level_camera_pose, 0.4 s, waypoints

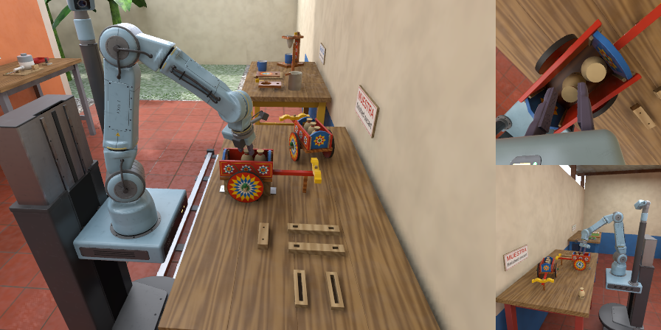R 1 475 923, 22 92 34, 82 1 -57, 33. Base. Camera 637, -1 50 87, 100 1 0
R500619481522592534582501443033 B500500500

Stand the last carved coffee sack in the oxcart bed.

R500616480522592534582501443033
